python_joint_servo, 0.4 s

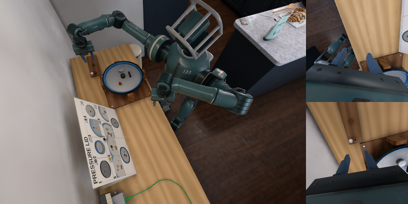R joints -31 116 43 78 -70 103 -58, 429 -493 169, 0 0 -100, -89 45 0, 44. L joints 139 27 -108 102 -47 89 -77, 372 79 194, 0 0 -100, 58 -82 0, 60. Torso joints 259. Base. Camera 685 273 901, -37 -30 -88, -67 74 3
right.servo_j([-0.537, 2.020, 0.746, 1.354, -1.223, 1.798, -1.008])
right.gripper.move(0.044)
left.servo_j([2.418, 0.465, -1.879, 1.777, -0.825, 1.549, -1.344])
left.gripper.move(0.060)
torso.move(0.259)
base.move(0.000, 0.000, 0.000)

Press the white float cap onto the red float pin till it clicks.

right.servo_j([-0.686, 2.007, 0.789, 1.253, -1.269, 1.720, -1.944])
left.servo_j([2.418, 0.465, -1.879, 1.776, -0.825, 1.549, -1.344])
